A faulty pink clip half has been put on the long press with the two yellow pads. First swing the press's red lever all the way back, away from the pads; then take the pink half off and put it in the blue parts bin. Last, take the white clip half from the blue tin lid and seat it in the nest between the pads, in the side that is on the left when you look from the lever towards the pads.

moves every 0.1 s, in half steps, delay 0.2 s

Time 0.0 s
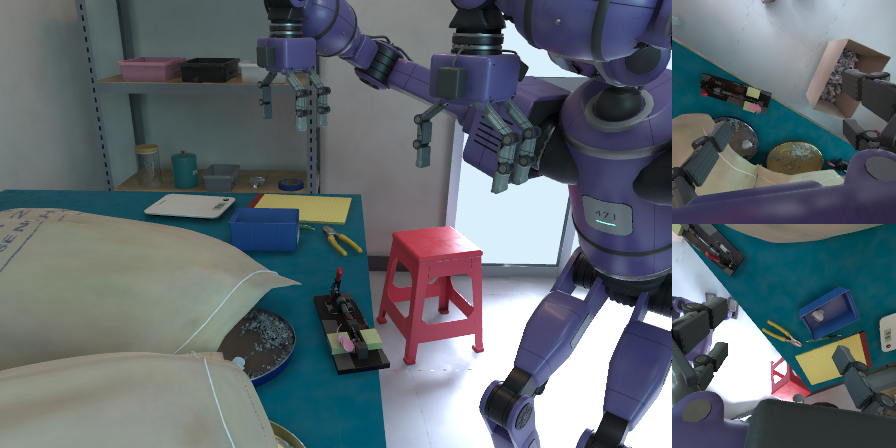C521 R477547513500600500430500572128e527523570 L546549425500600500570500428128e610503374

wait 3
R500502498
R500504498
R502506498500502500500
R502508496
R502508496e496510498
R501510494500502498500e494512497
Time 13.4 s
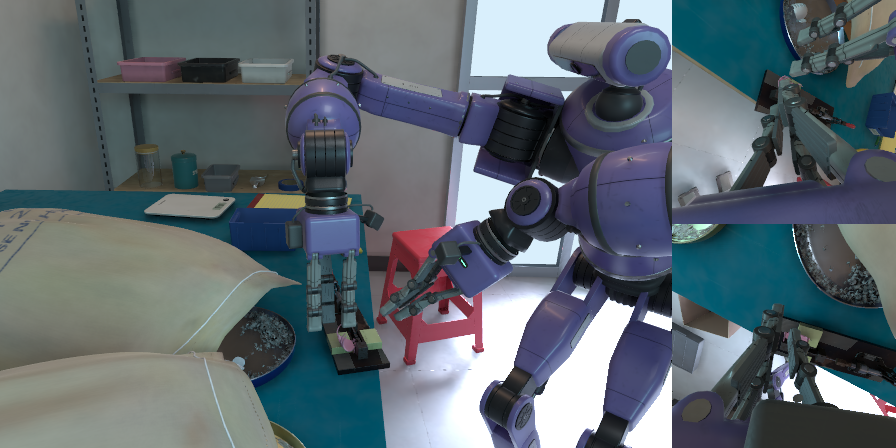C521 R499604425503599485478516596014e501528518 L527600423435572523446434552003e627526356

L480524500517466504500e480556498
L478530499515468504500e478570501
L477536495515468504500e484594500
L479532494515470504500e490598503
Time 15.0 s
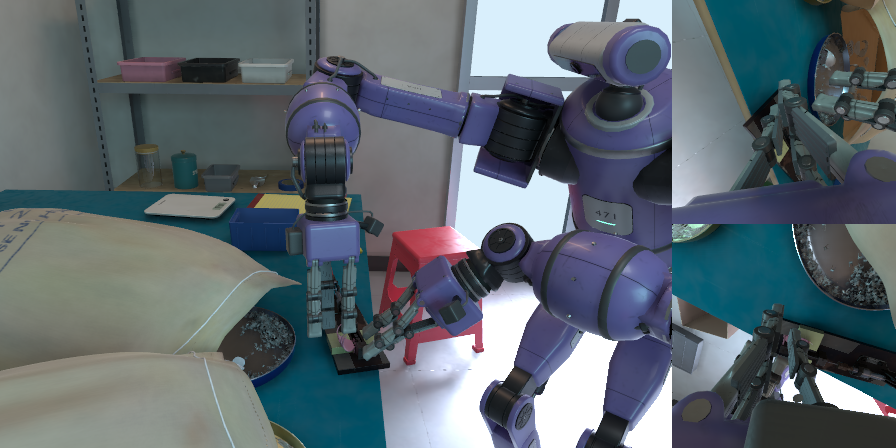C521 R499608425503599485478516596014e501529517 L517616423424564503436423503003e620569357

R500526500 L500518500e509530505
R500524502 L502522500e507530507
R498520500 L500530500e505532509
R498514500 L500536500e505534509
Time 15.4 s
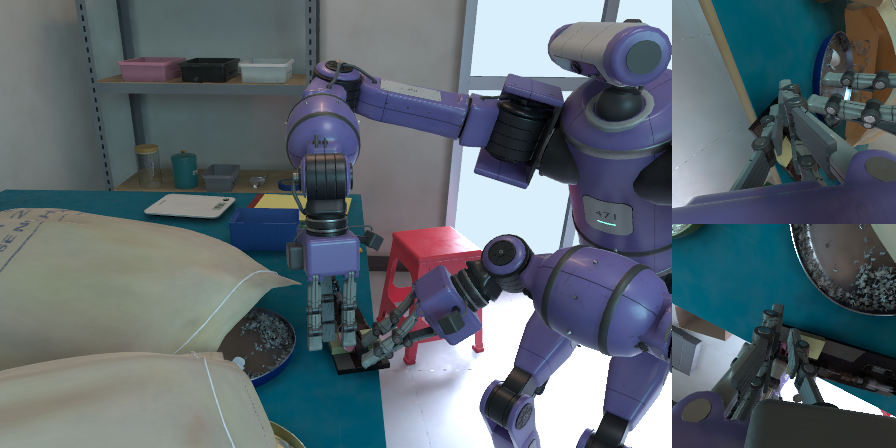C521 R499613425503599485478516596014e500531516 L517619422422563503437422502004e622577359

L500540500e501532512
L500542500
hold
hold
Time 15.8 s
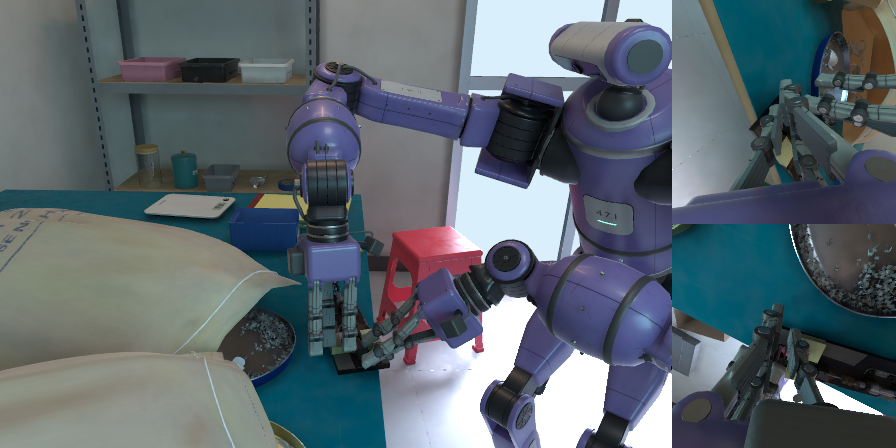C521 R499615425503599485478516596014e500532516 L517619422421561504439421502005e625583359

L498540500497500488508
hold
R494504499
R492504497
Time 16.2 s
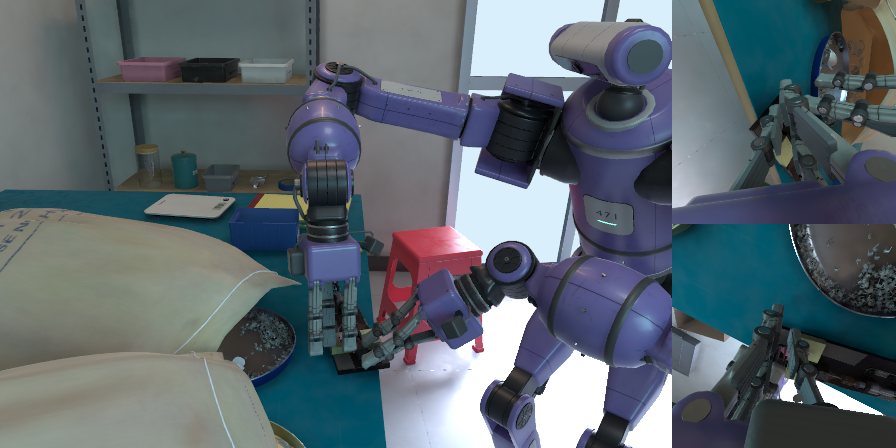C521 R499615425503599485478516596014e500532516 L517619422421561505439421501005e625583360

hold
hold
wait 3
R494502503498500498500
R495502507
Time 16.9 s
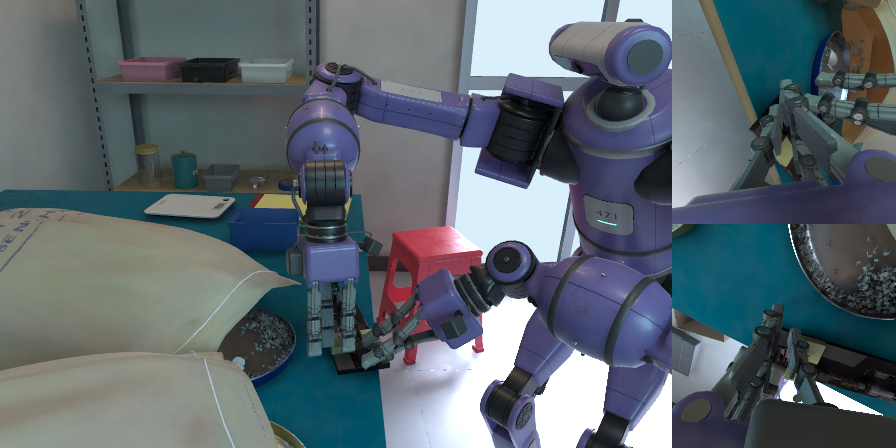C521 R499616425503599485478516596014e500532516 L517619422421561505439421501006e625583360

R495502509498500498500
R495502507
R495502507498500500500
R497504508498500498500
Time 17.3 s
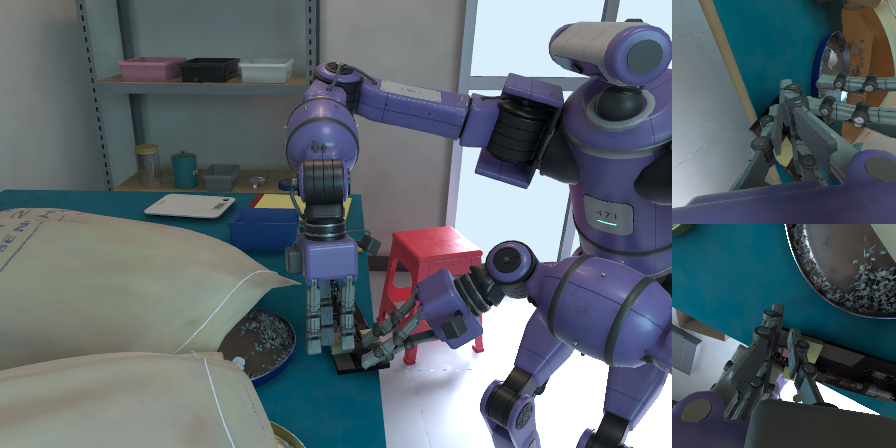C521 R499615427504599483478517596014e500532518 L517619422421561505439421501006e625583359

R499502510498500498500
R499502512
R498502514500498498500
R494504515
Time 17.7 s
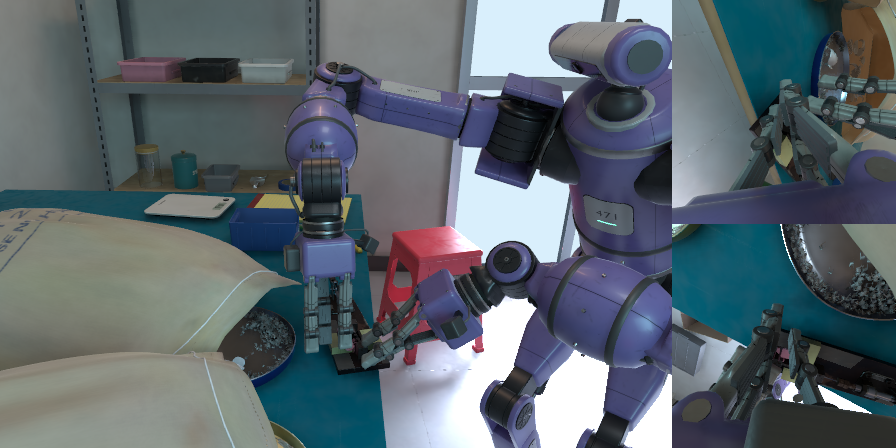C521 R498615427503598480479520596015e500532520 L517619422421561505439421501006e625583359

R494504517500498498500
R494504517
R492504519502498498500
R492504519
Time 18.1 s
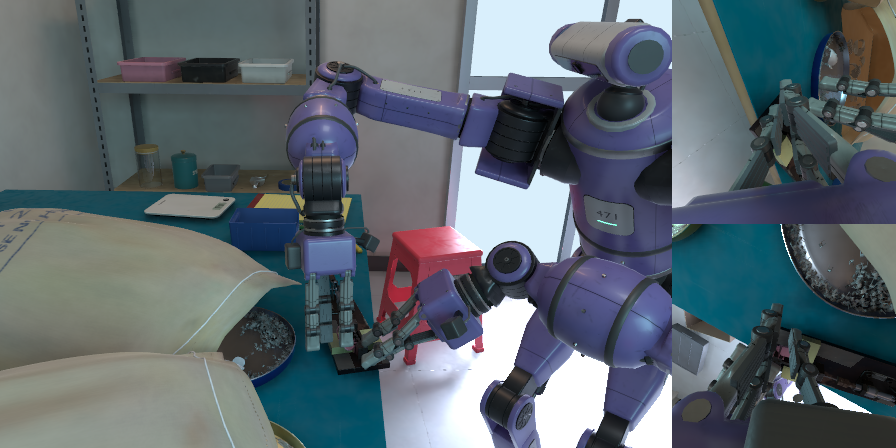C521 R498615428504597478479522595016e501532522 L517619422421561505439421501006e625583360

R492504521
R492504521502496500500
R492506521502496500507
R493506523
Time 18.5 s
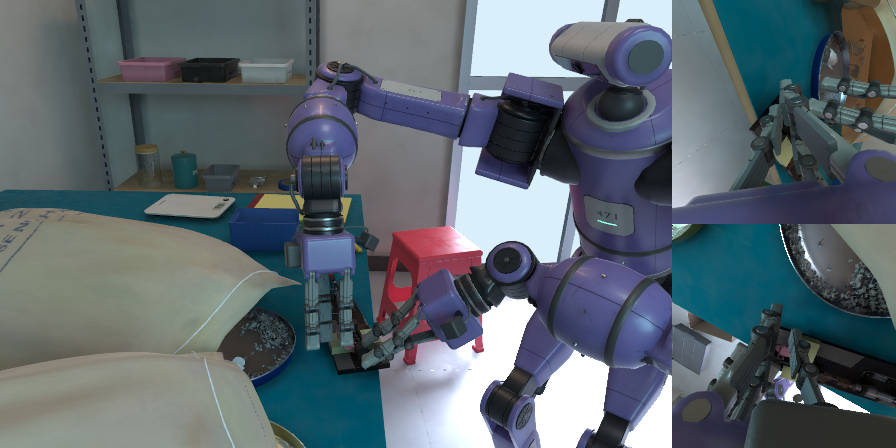C521 R498615428504597477480524595017e501532524 L517619422421561505439421501006e625583360

hold
R493506523
hold
hold
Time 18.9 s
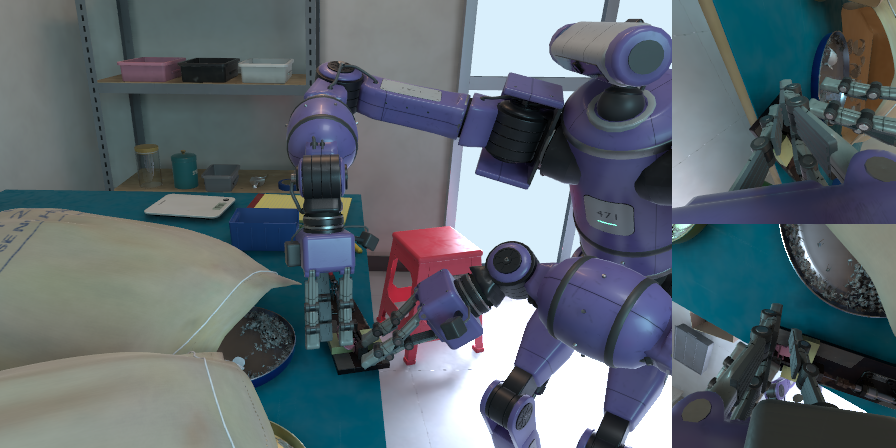C521 R498615428504597475480525595017e501532525 L517619422421561505439421501006e625583360

L500540500
R492506521506496499500
hold
hold
R493508523504496500500
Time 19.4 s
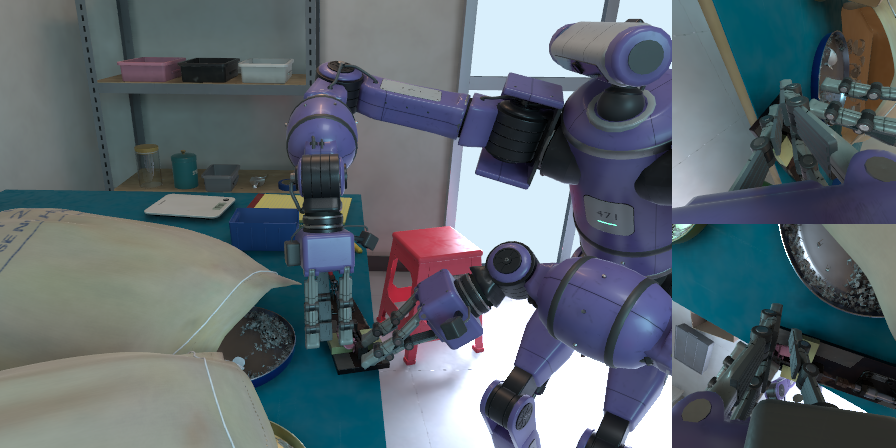C521 R498614428504597475480525595017e501532525 L517619422421561505439420501006e625583360

R493506523502496498500
R493506525502496498500
R493506525500496500500
R493506525500496498500
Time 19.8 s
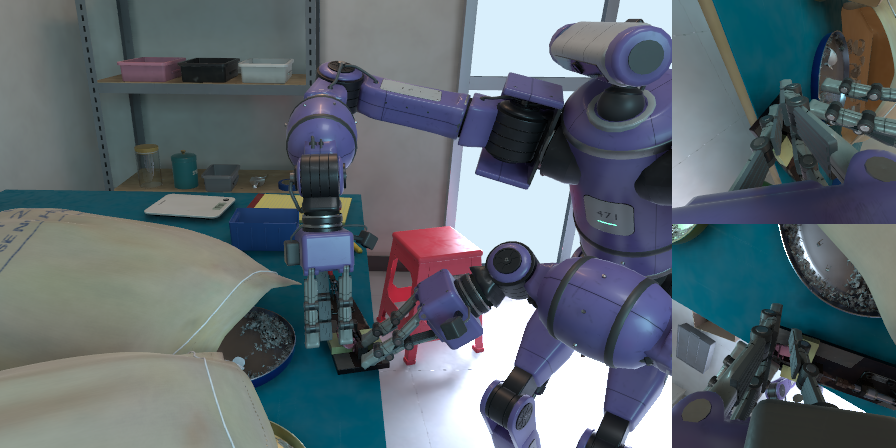C521 R498614429505596473480527594017e502532526 L517619422421561505439420501006e625583360

R493506525502496498500
R493506527502496498500
R493506527502496498500
R493506527502494498500
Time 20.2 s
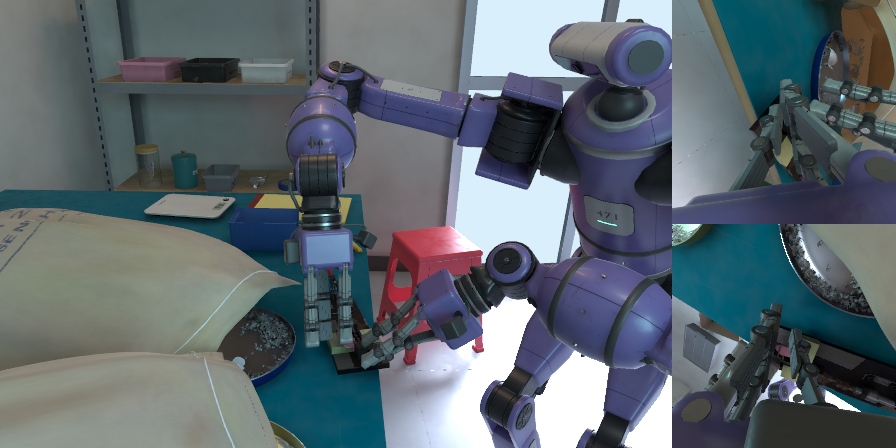C521 R498614429505595470480531593017e502532529 L517619422421561505439420501006e625583360

R493506527502494498500
R493506527
R493506529502494500500
R493506529502494498500
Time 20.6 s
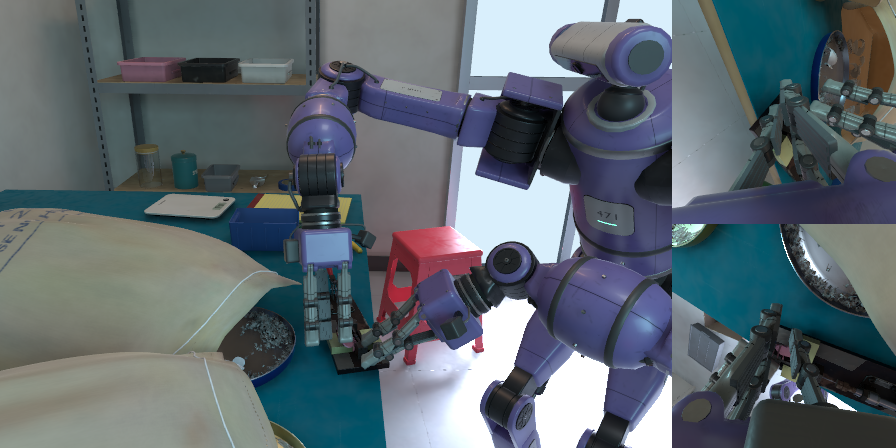C521 R498614429506594467481534592018e503532531 L517619423421561505439420501006e625583360

R493506529502496498500
R493506529
R493506529504494500500
R493506529504494498500
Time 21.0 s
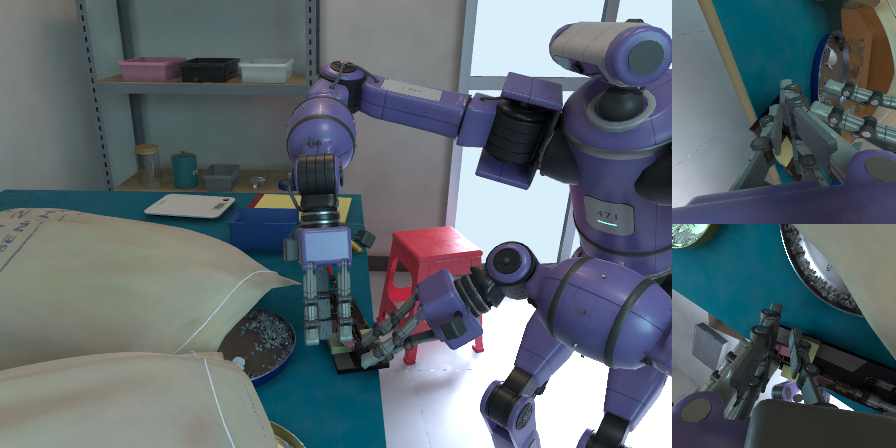C521 R498614430506593464481537591018e503532533 L517619423421561505439420501006e625583360

R493506529504494498500
R493506529
R493506529504494500500
hold
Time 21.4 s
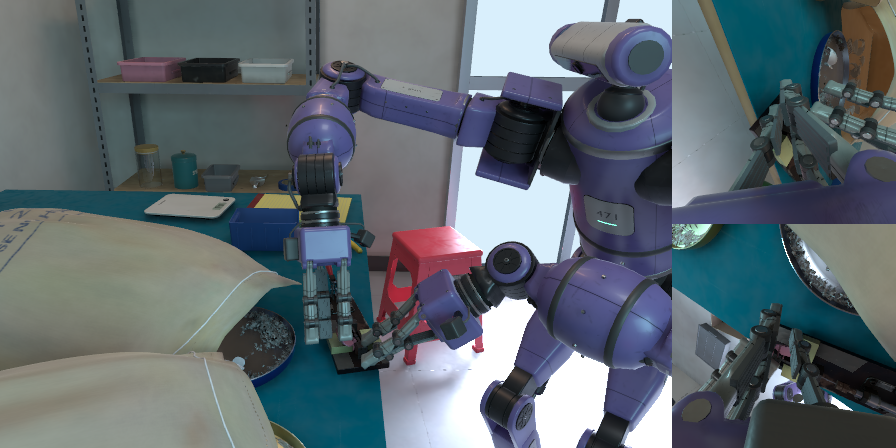C521 R498614430507592462482538591018e503532534 L517619423421560505439420501006e625584360

R493508529504494498500
R493508529
hold
hold
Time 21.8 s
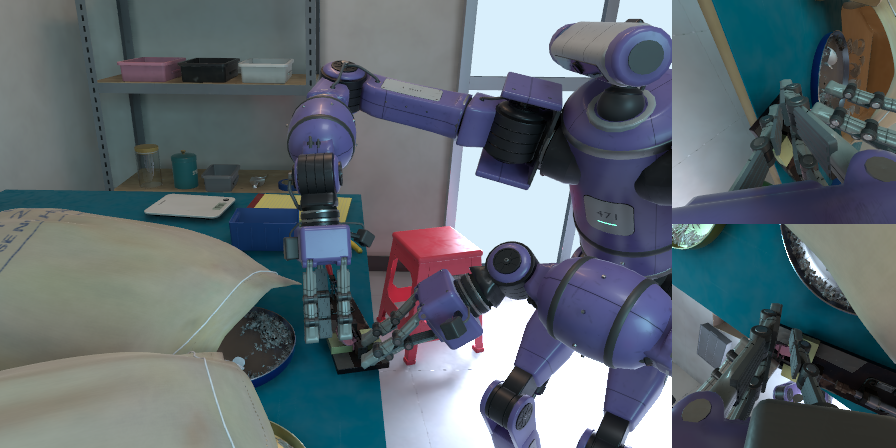C521 R498614430507592461482540590018e504533535 L517619423421560505439420501006e625584360

R493508529504494500500
hold
R493508529504494500500
R493508529504494500500
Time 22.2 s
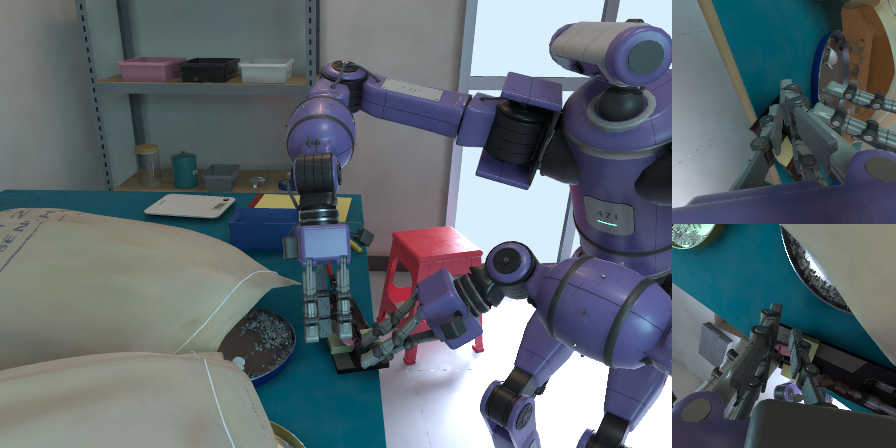C521 R498614431507591460482541589018e504533536 L517619423421561505439421501006e625583360

R493510529502494498500
R493510529
R493510529504494500500
R493510529504494500500
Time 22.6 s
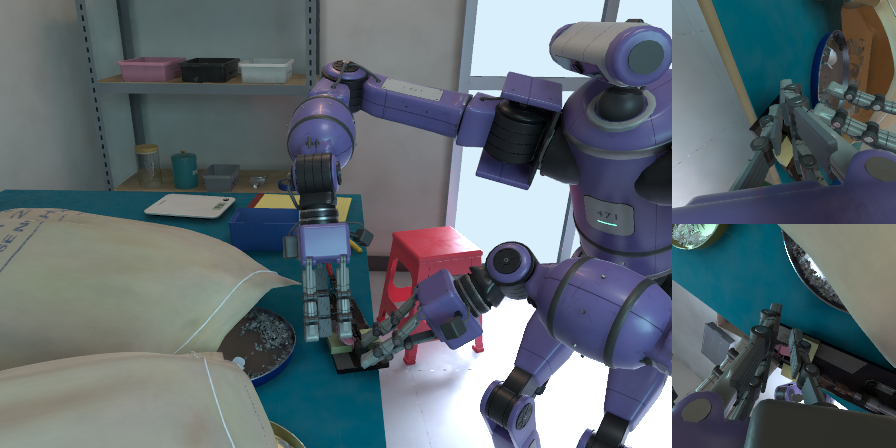C521 R498614431508590457482543588018e504533537 L517619423421561505439420501006e625584360

R493510529504496500500
R493510529504496500500
R491510529502494498500
hold
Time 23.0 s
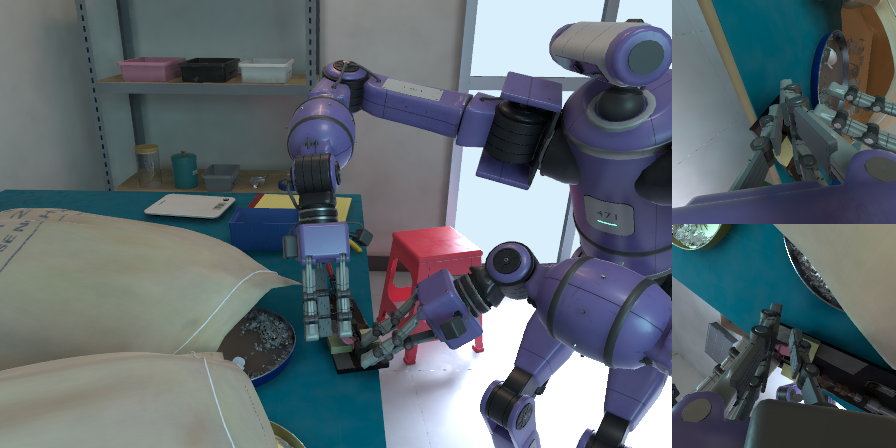C521 R498613431508589456482545587018e505533538 L517619423421560505439420501006e625584360

R491510529504494500500
R494510531502494500500
hold
R494512531504494500500
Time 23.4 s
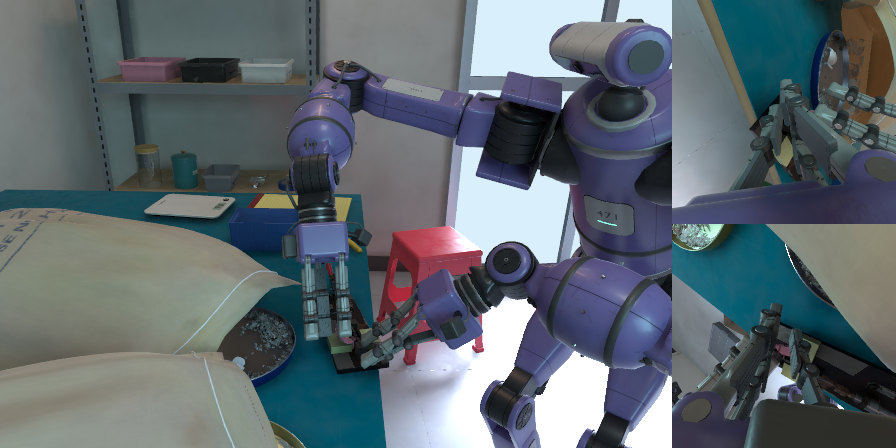C521 R498613431509588454482547586018e505533539 L517619423421560505439420501006e625584360

R494512531504494500500
R494512531502494498500
hold
R492512531504494500500
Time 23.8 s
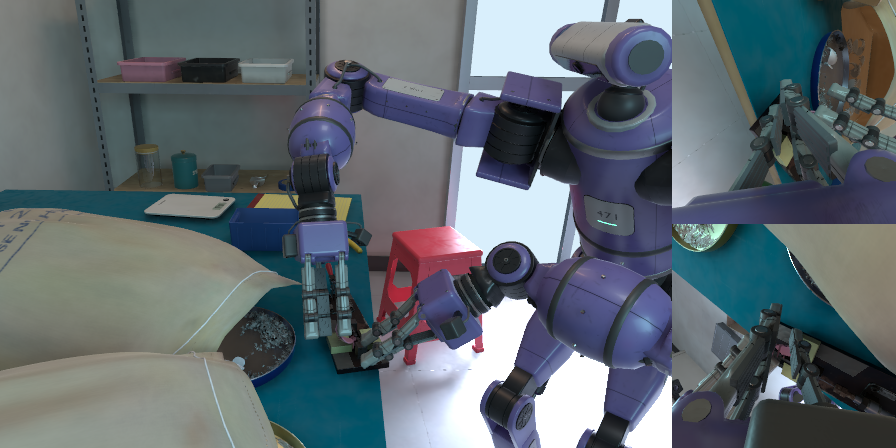C521 R498613432509587451483550585018e506533541 L517619423421560505440420501006e625584360

R492512531504494500500
R492512531504494500500
R492514531504494500500
R492514531502494500500
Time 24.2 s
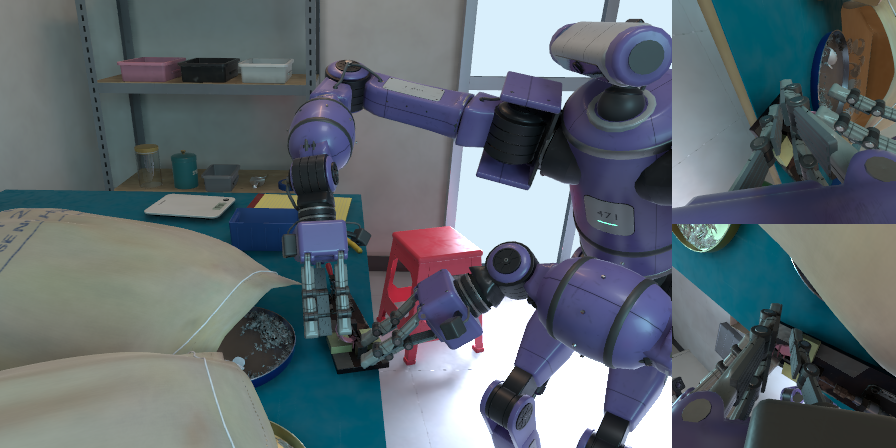C521 R498613432509585449483552584018e506533542 L517619423421560505440420501006e625584360

R492514531502494500500
R492514531504494500500
R492514531504494500500
R492516531504494500500
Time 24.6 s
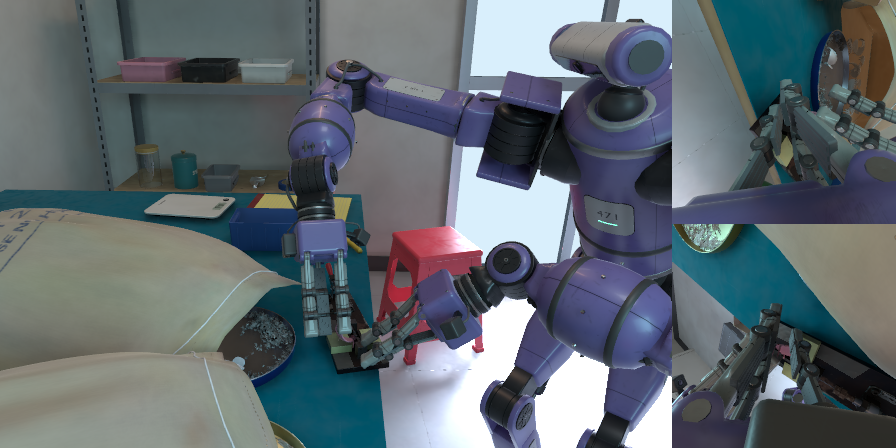C521 R497613432510584446483555582018e507533544 L517619423421560505440420501006e625584360

hold
hold
hold
R493518529506494501500
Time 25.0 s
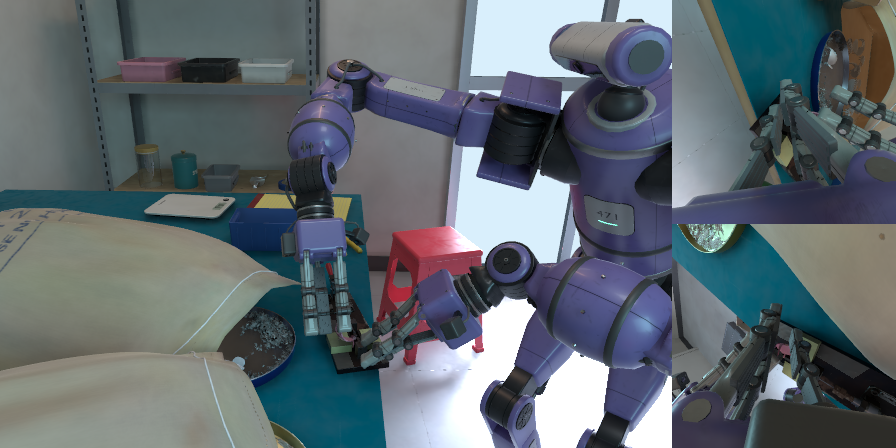C521 R497613433511583445484556581018e507533544 L517619423421560505440420501006e625584360

hold
R493518529504494500500
hold
hold
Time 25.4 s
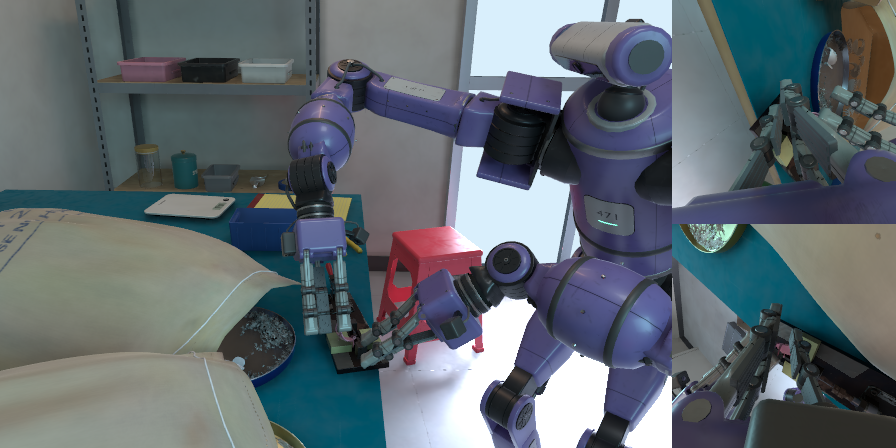C521 R497612433511582444483557581018e508533545 L517619423421560505440420501006e625584360

R493520527506494501500
R493520529504494502500
hold
R493520529506496501500
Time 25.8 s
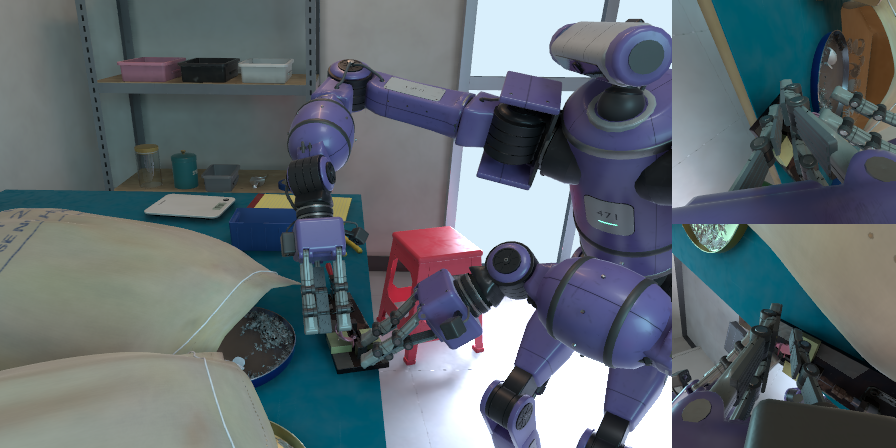C521 R497612433511581443484558580018e508533545 L517619423421560505440420501006e625584360

R493520529506494501500
R491520529504494502500
hold
R491520529506494501500
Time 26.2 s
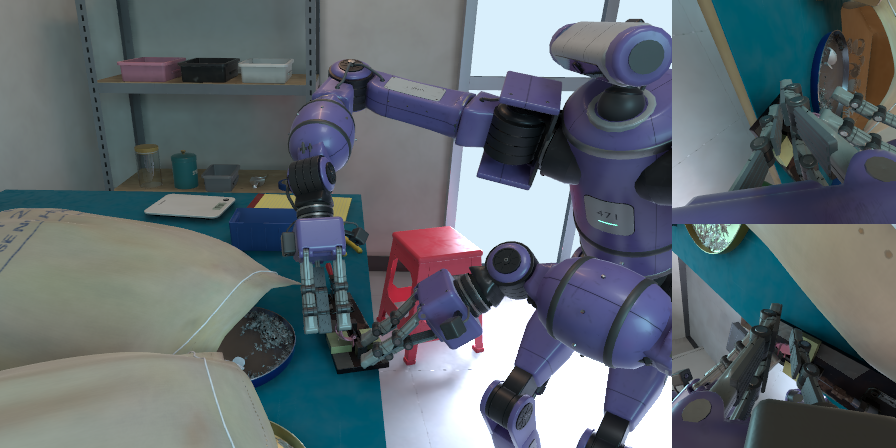C521 R497612433511580441484560579018e508533546 L517619423421560505440420501006e625584360

R493520529506494499500 L502540498495498489500
hold
R491520529504494502500
hold
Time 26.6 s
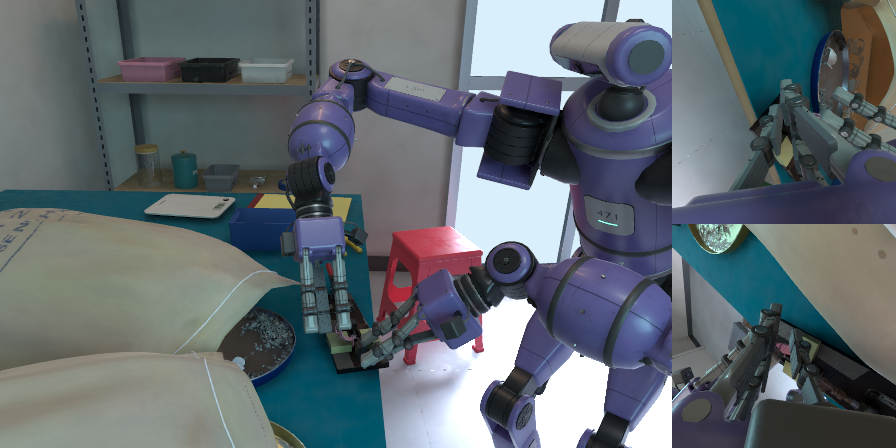C521 R497612433512579440485561578018e509533547 L517619423420560505440420501006e625584360

hold
R491522529506494501500
R491522529504494502500
hold
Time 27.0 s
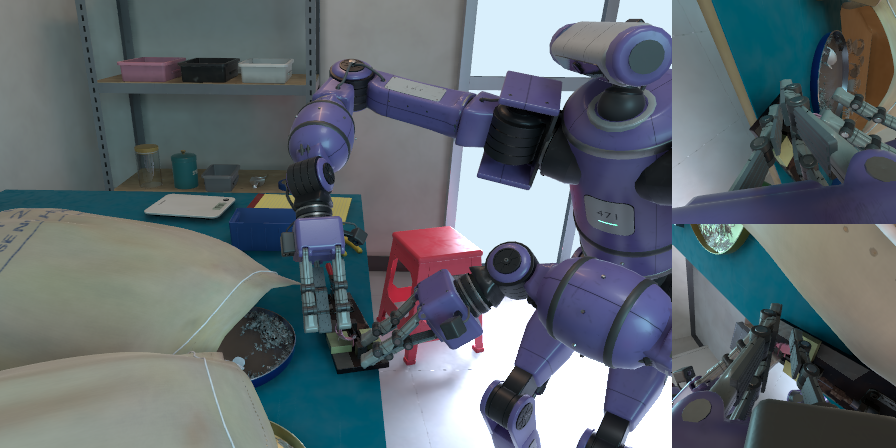C521 R497612434512578439485562577018e509533547 L517619423420560505440420501006e625584360

R493522529506494501500
R493522529504494502500
hold
R491522529506494501500
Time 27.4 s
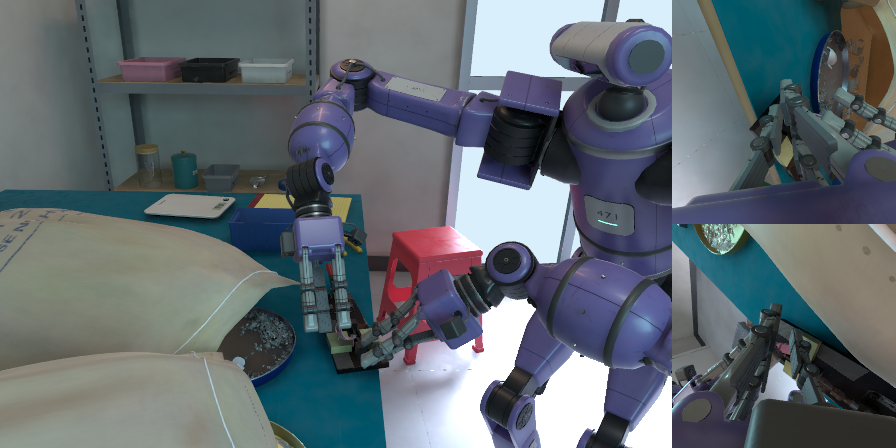C521 R497612434513577437485564575018e509533548 L517619423420560505440420501006e625584360

R491522529506494501500
R491524529506496501500
R491524529504496502500
hold
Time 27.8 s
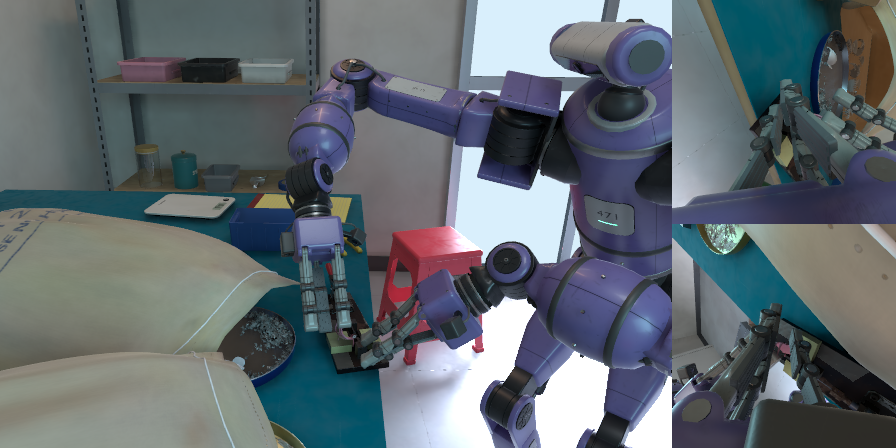C521 R497612434513576436485565574018e509533549 L517619423420560505440420501006e625584360

hold
hold
R494522519512494503500
R497520510517494504500
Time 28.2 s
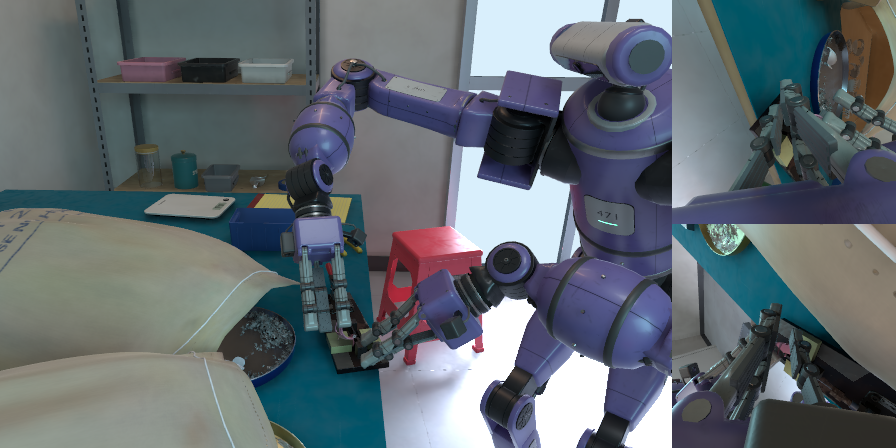C521 R497612434513575435486566573018e510533549 L517619423420560505440420501006e625584360

R500518502517494506500
R502518496517496506500
R505516489517496504500
R503508490515496504510
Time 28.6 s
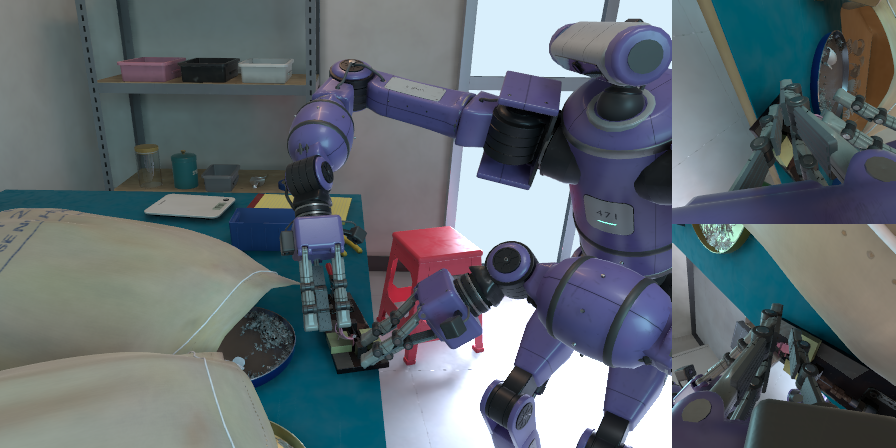C521 R497612434513579440484561577016e509533547 L517619423420560505440420502006e625584360

R500494496509492505505
R495482507505488507500
R493476513503484510500
R494476515501482510500
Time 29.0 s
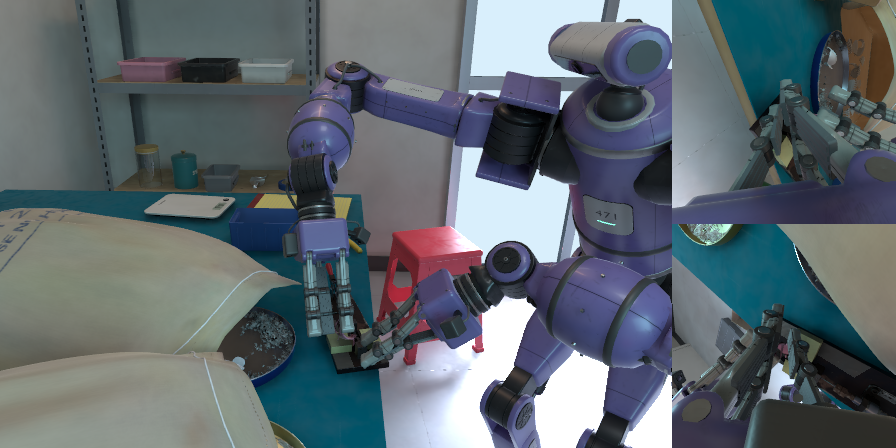C521 R499612432512585448479553582014e506533542 L517619423420560505440420502006e625584360

R495482511501480510500
R499492506501476512500
R500498504502474514500
R502500502500472516500
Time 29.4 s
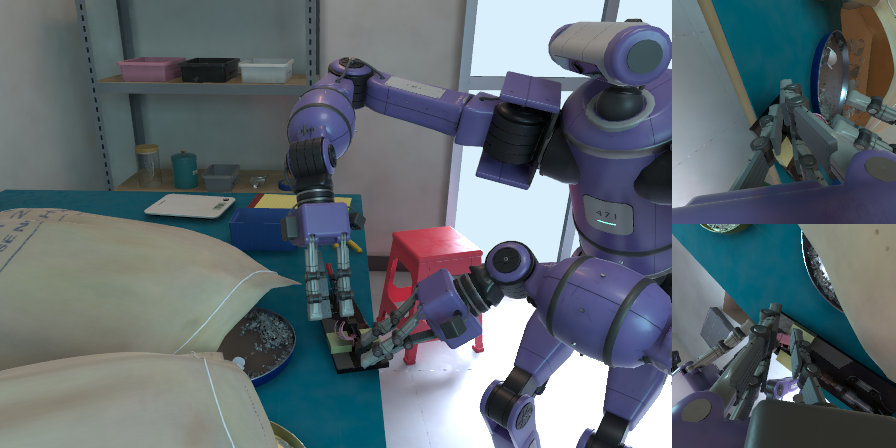C521 R498606435512586451464550579019e508531545 L517619423420560505440420502006e625584360

R502500502500470516500e499494494
R504500502502468516500
R504500502502468516500
R504502502502470516500
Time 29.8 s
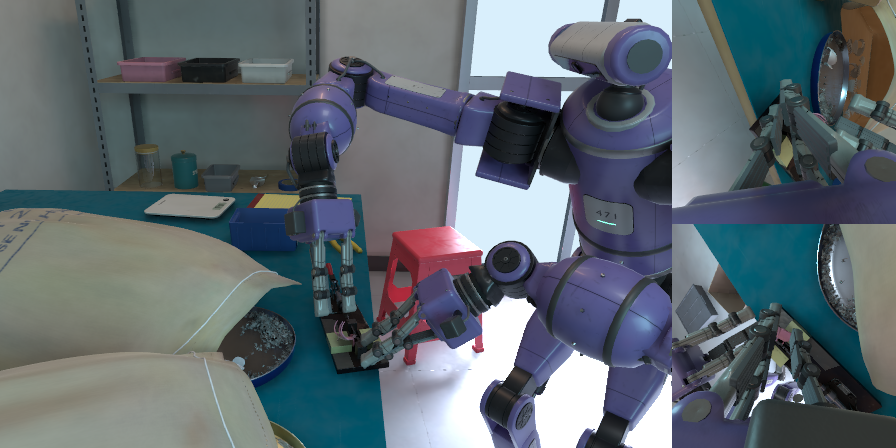C521 R499605436511588454442544569019e508531545 L517619423420560505440420502006e625584360

R502500502502470516500
R502500502502470516500
R502500502502470516500
R502500502502470516500
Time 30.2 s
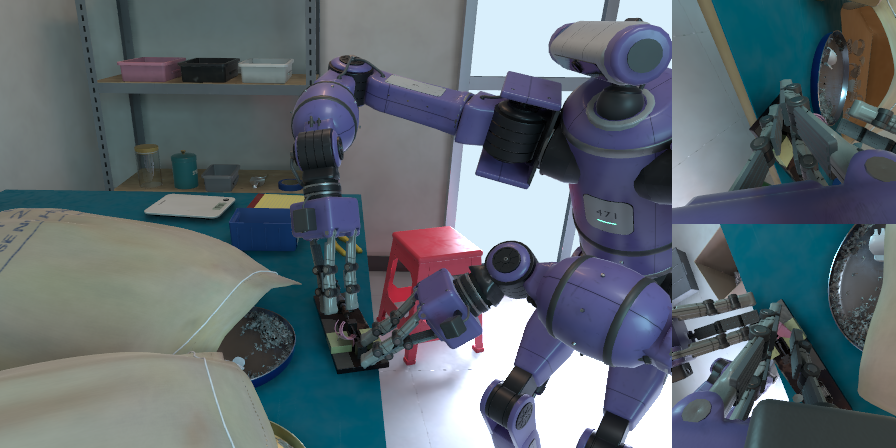C521 R501605437511590458422534552019e508530544 L517619423420560505440420502006e625584360

R502500502502470516500
R502500502500468516500
R502500502500468516500
R502500504502470516500
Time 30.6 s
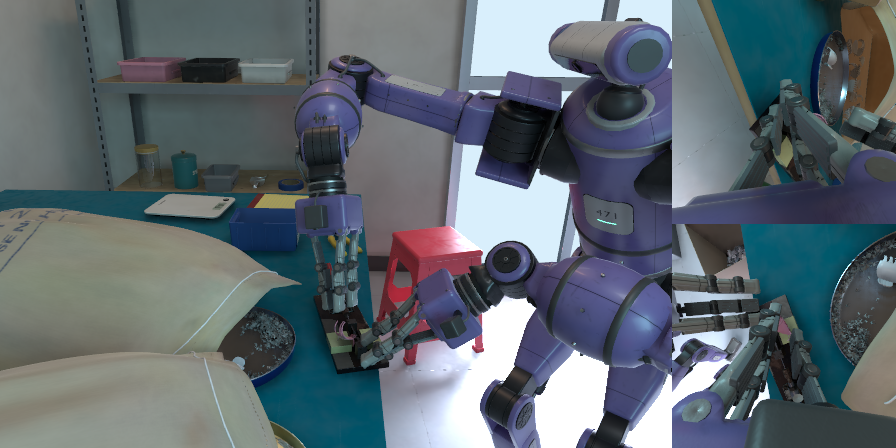C521 R502604438509592461408522533019e507530543 L517619423420560505440420501006e625584360

R502500502502470516500
R502502502502470516500
R502506502502470516500
R498508500502470516500
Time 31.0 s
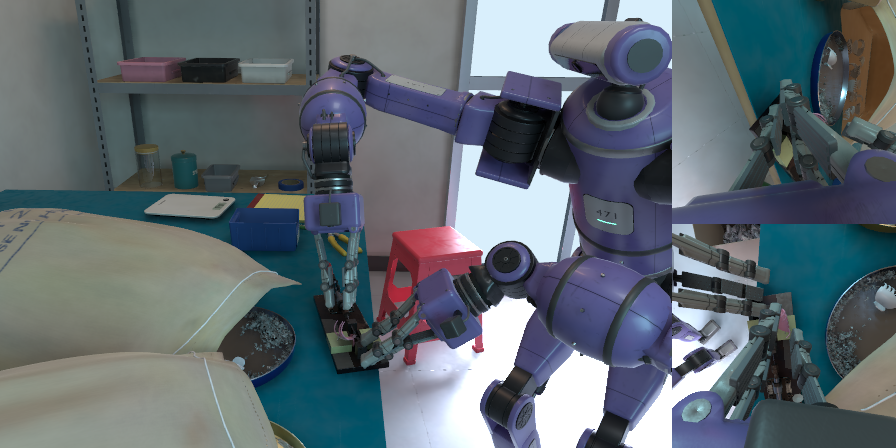C521 R503603438506593463401510509019e507530543 L517619423420560505440420501006e625584360

R498512498502472514500e500494496
R496512498499476512500
R496508498499482508500
R496508500501488506500
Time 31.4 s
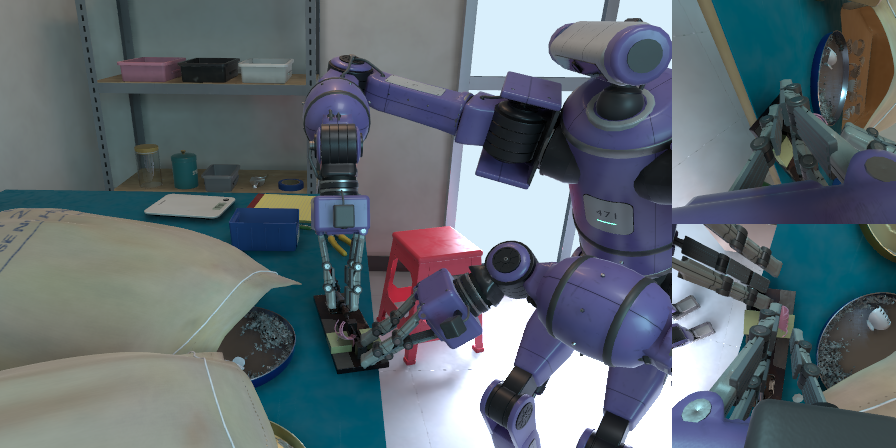C521 R504604439502594465401497486019e507530542 L517619423420560505440420501006e625584360

hold
hold
hold
hold
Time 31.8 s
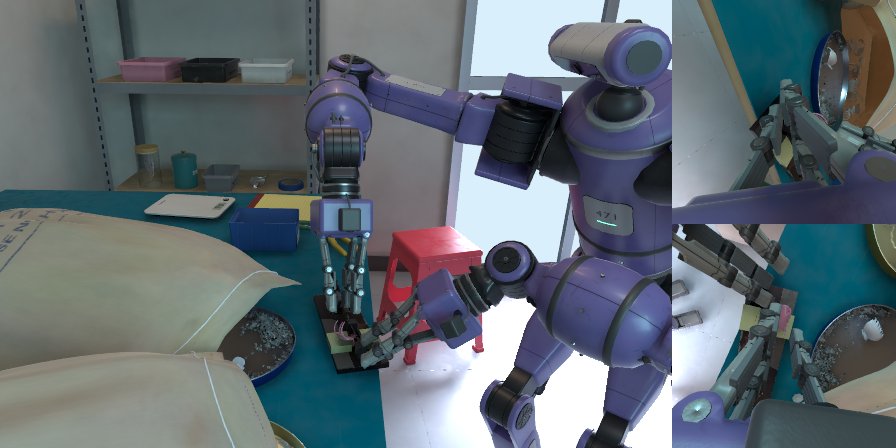C521 R504605439501594465403492476019e507530542 L517619423420560505440420501006e625584360

hold
hold
hold
R495516491502496498500
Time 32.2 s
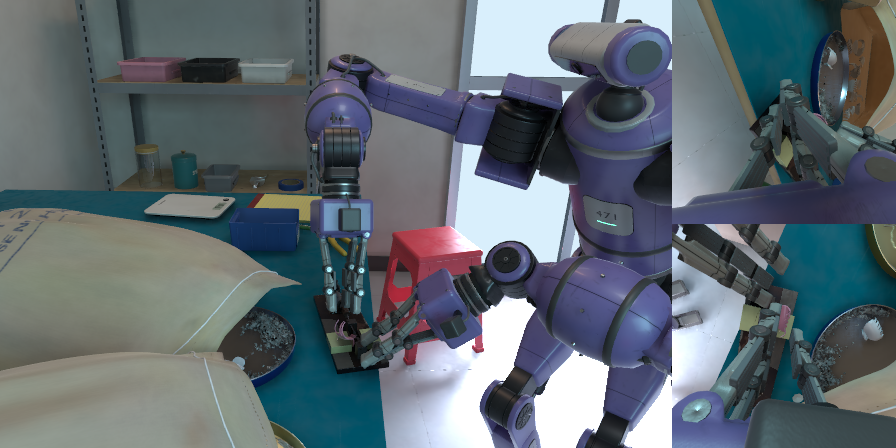C521 R504605439501594465403492477019e507530542 L517619423420560505440420501006e625584360

R494530485502492498500
R494532485500494498500
R497526488
R497522492
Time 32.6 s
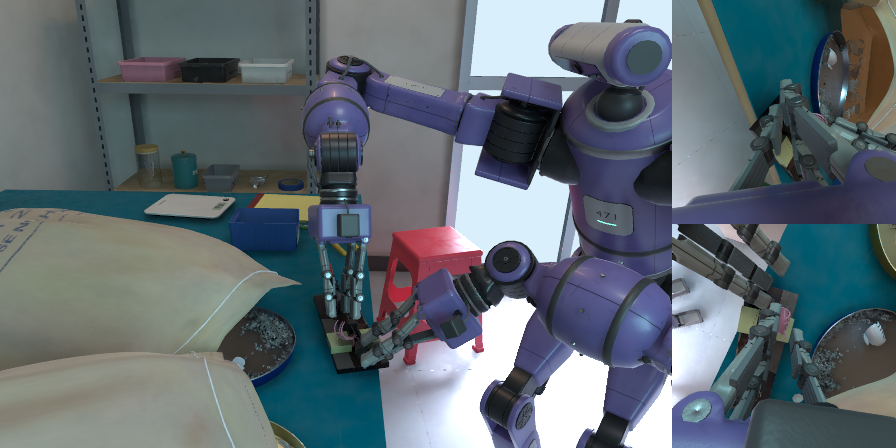C521 R503608437503594466404493474019e506531540 L517619423420560505440420501006e625584360

R497522492
R497522492
R497518494
R498510496
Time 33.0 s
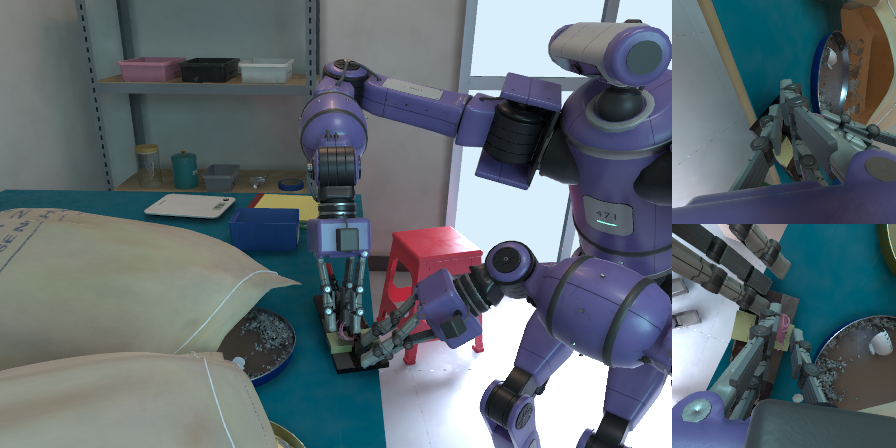C521 R503613435504594466404494473019e505532537 L517619423420560505440420501006e625584360

hold
hold
R498504498502500498481
hold
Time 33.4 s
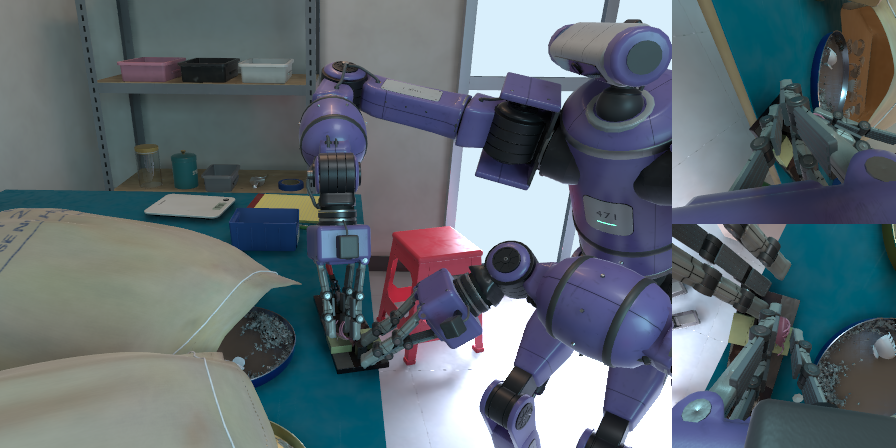C521 R503615435503594466404493473019e504533536 L517619423420560505440420501006e625584360

R496502498500500500500
R496502498
hold
hold
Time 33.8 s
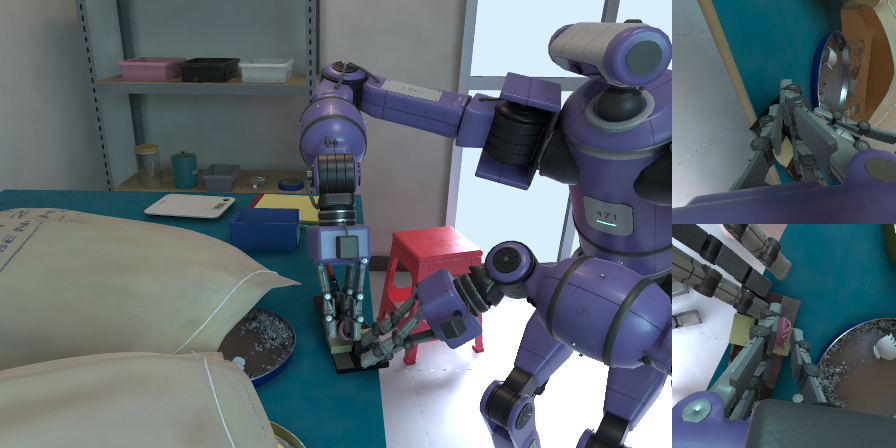C521 R503615435504594466404494473019e504533536 L517619423420560505440420501006e625584360

hold
hold
hold
hold
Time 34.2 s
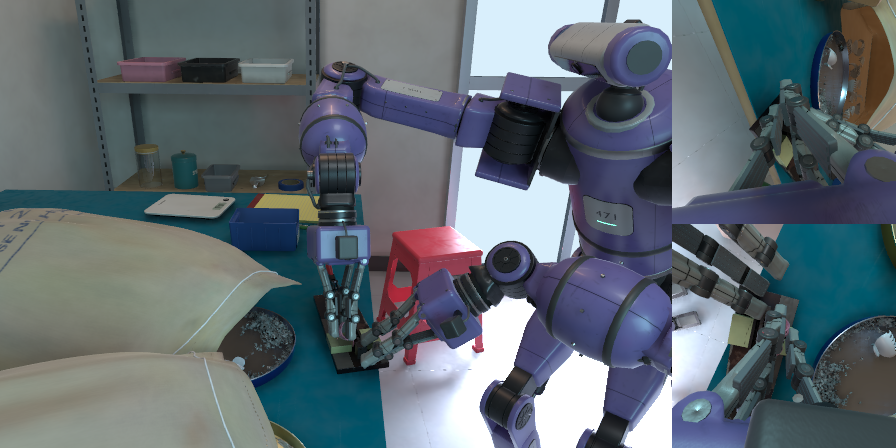C521 R503615435503594466403494475007e504533536 L517619423420560505440420501006e625584360

hold
R498500500498492498500
hold
R498498502496492498500
hold
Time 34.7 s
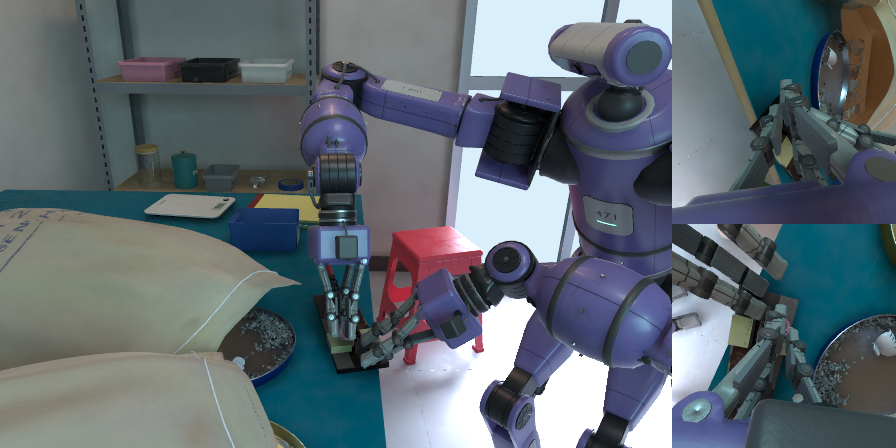C521 R503615435503594465403494476007e504533536 L517619423420560505440420501006e625584360

R498496502
R498496502496492498500
R498494502
R496494502496492498500
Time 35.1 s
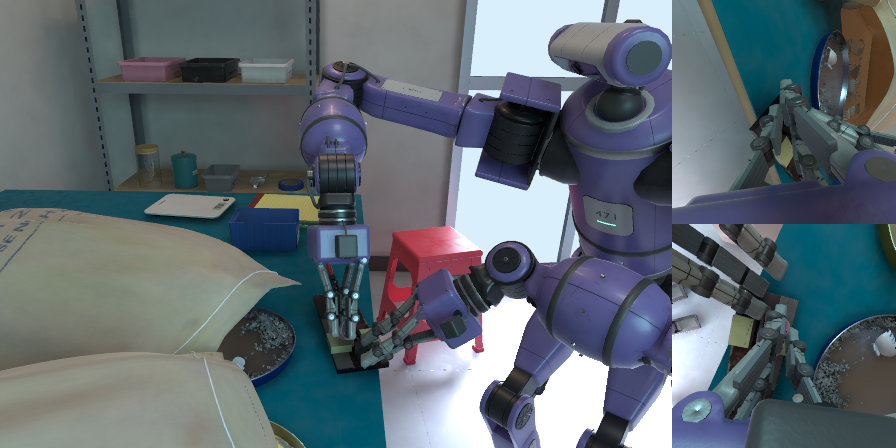C521 R503615435503593464403494476007e505533537 L517619423420560505440420501006e625584360

hold
R496492502496492498500
hold
R496490504496494498500
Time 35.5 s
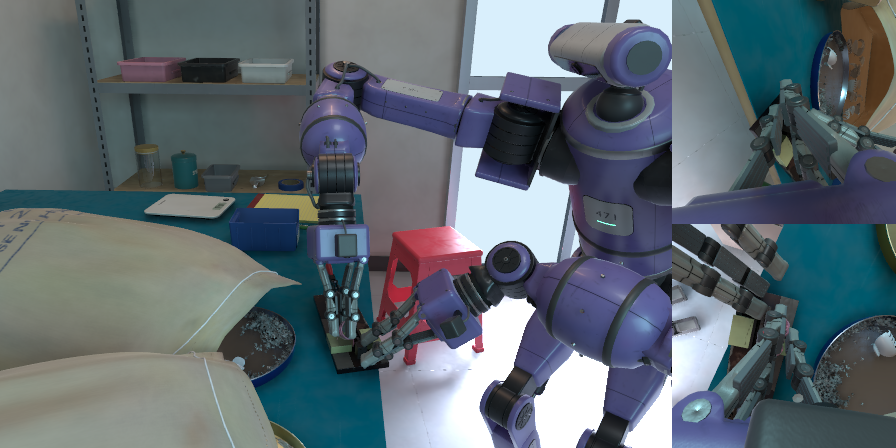C521 R503615435504593462403494476007e505533538 L517619423420560505440420501006e625584360

hold
hold
hold
R496490504498494498500
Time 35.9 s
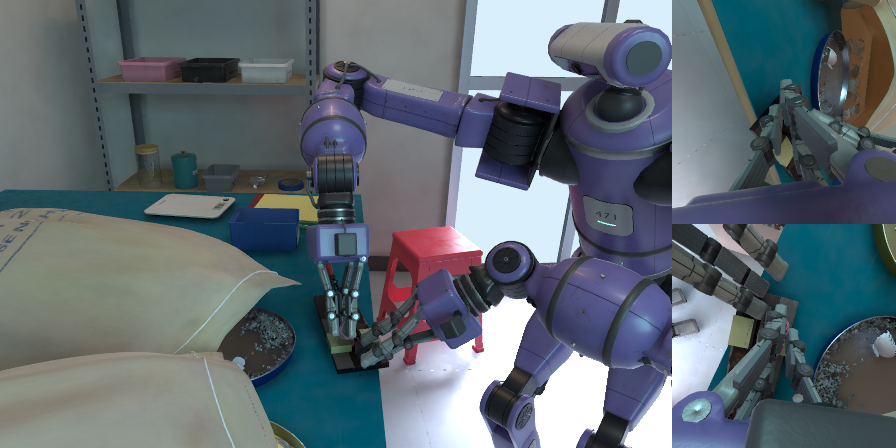C521 R503615435504592460403494475007e505533540 L517619423420560505440420501006e625584360

hold
hold
R496488504498494500500
hold
